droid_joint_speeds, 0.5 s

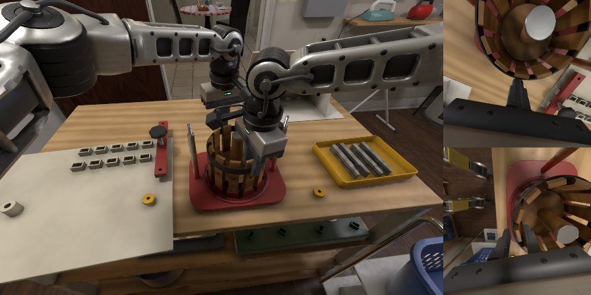R joints 106 20 -107 102 -77 75 -39, 402 -34 139, 0 1 -100, 89 45 1, 28. L joints 101 7 -110 57 -71 81 74, 551 43 138, 0 0 -100, -46 89 0, 0. Torso joints 475. Base. Head 5 44. Camera 122 8 462, 71 7 -70, 10 -100 0

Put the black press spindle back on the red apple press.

[0.11, 0.00, 0.10, -0.03, 0.13, 0.15, -0.03, 0.74, 0.11, 0.07, 0.06, 0.04, 0.03, 0.12, -0.21, 1.00, 0.000, 0.000, 0.000, 0.000, 0.00, 0.00]
